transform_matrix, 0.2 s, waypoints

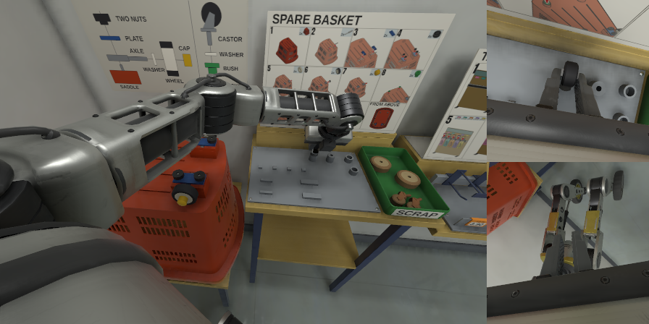R 325 -222 971, -28 46 -84, -10 -89 -45, 13. L 639 141 841, 42 24 -87, 49 -87 0, 21. Base. Head 35 44. Camera 107 47 1246, 59 41 -69, 57 -82 0
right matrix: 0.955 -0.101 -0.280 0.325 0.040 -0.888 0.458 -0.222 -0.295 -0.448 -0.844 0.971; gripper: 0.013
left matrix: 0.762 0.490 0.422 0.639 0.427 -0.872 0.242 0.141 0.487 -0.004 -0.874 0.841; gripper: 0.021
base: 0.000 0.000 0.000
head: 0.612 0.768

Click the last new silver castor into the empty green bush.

right matrix: 0.955 -0.102 -0.279 0.325 0.039 -0.888 0.459 -0.222 -0.294 -0.449 -0.844 0.971
left matrix: 0.763 0.490 0.422 0.636 0.426 -0.872 0.242 0.143 0.487 -0.004 -0.874 0.867; gripper: 0.000
head: 0.610 0.768
